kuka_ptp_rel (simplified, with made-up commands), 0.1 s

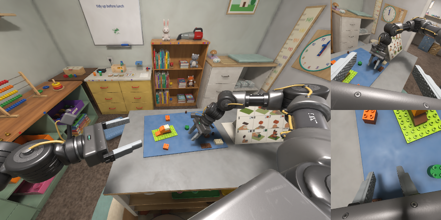R joints 94 68 -113 112 -48 10 -123, 454 -348 853, 11 45 -88, 97 -22 0, 42. L joints 62 36 -51 142 -39 -16 -82, 379 -21 1133, 14 -98 -13, -99 -15 7, 110. Torso joints 697. Base. Camera 129 -34 1408, 71 -30 -64, -39 -92 0

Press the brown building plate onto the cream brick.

R: PTP_REL {A1 0.05, A2 2.44, A3 -0.41, A4 1.61, A5 -1.75, A6 -2.12, A7 -0.46}
